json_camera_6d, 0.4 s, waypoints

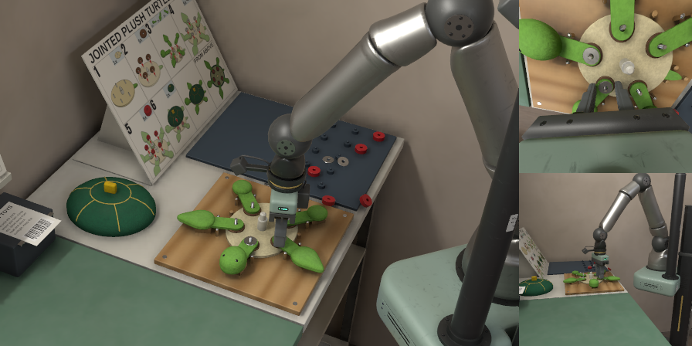R 39 113 1625, -6 79 61, 8 -60 79, 32. Base. Camera 1104, 6 -79 -61
{"arm": {"position": [0.039, 0.113, 1.625], "rotation": [-0.995, -0.097, 0.023, 0.077, -0.602, 0.795], "gripper": 0.032}, "base": [0.000, 0.000, 0.000]}

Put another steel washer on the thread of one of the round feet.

{"arm": {"position": [0.041, 0.071, 1.605], "rotation": [-0.995, -0.046, -0.088, -0.047, -0.565, 0.824], "gripper": 0.037}, "base": [0.000, 0.000, 0.000]}
